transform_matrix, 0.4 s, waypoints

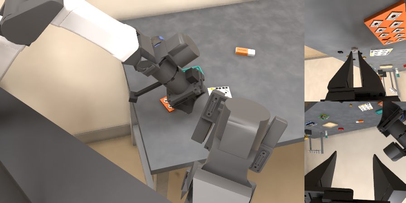R 276 -248 249, 88 19 -44, -16 98 11, 75. L 418 -87 43, 36 -54 -76, 82 58 -3, 11. Camera -83 -318 779, 50 35 -79, 58 -82 0
right matrix: -0.456 -0.157 0.876 0.276 0.025 0.982 0.190 -0.248 -0.889 0.109 -0.444 0.249; gripper: 0.075
left matrix: -0.456 0.816 0.355 0.418 0.610 0.577 -0.542 -0.087 -0.648 -0.030 -0.761 0.043; gripper: 0.011

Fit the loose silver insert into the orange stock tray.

left matrix: -0.729 0.468 0.499 0.443 0.289 0.872 -0.396 -0.081 -0.620 -0.145 -0.771 0.060; gripper: 0.007
